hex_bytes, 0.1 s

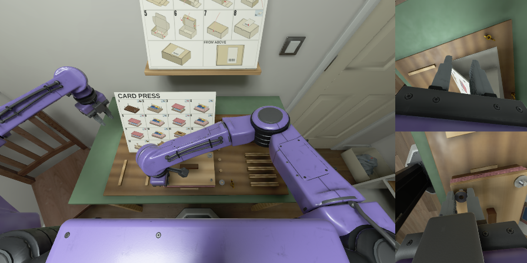R -130 614 166, 0 100 0, 0 0 100, 23. L -403 523 401, 0 100 0, 50 0 87, 34. Base. Head 0 57. Camera 704, 0 84 54, 100 0 0

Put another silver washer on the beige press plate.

8007F781B800800800FFF800800800800800800A49800800800800800
